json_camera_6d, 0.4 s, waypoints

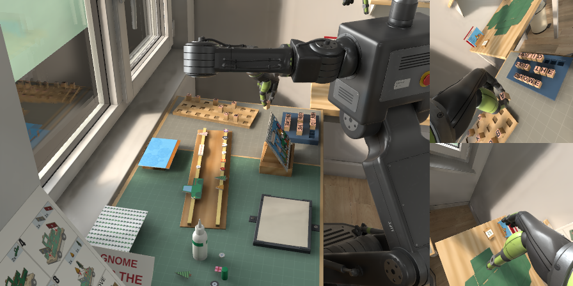R 513 -497 1666, -1 84 54, -39 -50 77, 96, tips 15 -12 123, 21 106 124, 4 106 125, -13 107 122, -28 104 102. L 185 -147 1602, -1 83 55, -69 39 -61, 5, tips 15 -31 124, 16 -59 126, 6 -44 66, -9 -40 58, -21 -40 53. Base. Camera 853, 1 -84 -55
{"right": {"position": [0.513, -0.497, 1.666], "rotation": [-0.921, 0.207, -0.331, -0.390, -0.504, 0.771], "gripper": 0.096, "thumb": [0.015, -0.012, 0.123], "index": [0.021, 0.106, 0.124], "middle": [0.004, 0.106, 0.125], "ring": [-0.013, 0.107, 0.122], "little": [-0.028, 0.104, 0.102]}, "left": {"position": [0.185, -0.147, 1.602], "rotation": [0.724, 0.389, -0.569, -0.689, 0.394, -0.608], "gripper": 0.005, "thumb": [0.015, -0.031, 0.124], "index": [0.016, -0.059, 0.126], "middle": [0.006, -0.044, 0.066], "ring": [-0.009, -0.040, 0.058], "little": [-0.021, -0.040, 0.053]}, "base": [0.000, 0.000, 0.000]}

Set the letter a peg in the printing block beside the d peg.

{"right": {"position": [0.513, -0.497, 1.666], "rotation": [-0.921, 0.206, -0.331, -0.390, -0.504, 0.770], "gripper": 0.096, "thumb": [0.015, -0.012, 0.123], "index": [0.021, 0.106, 0.124], "middle": [0.004, 0.106, 0.125], "ring": [-0.013, 0.107, 0.122], "little": [-0.028, 0.104, 0.102]}, "left": {"position": [0.264, -0.139, 1.580], "rotation": [0.307, 0.527, -0.793, -0.952, 0.160, -0.263], "gripper": 0.000, "thumb": [0.016, -0.044, 0.121], "index": [0.018, -0.046, 0.122], "middle": [0.006, -0.045, 0.063], "ring": [-0.010, -0.041, 0.057], "little": [-0.021, -0.040, 0.051]}, "base": [0.000, 0.000, 0.000]}
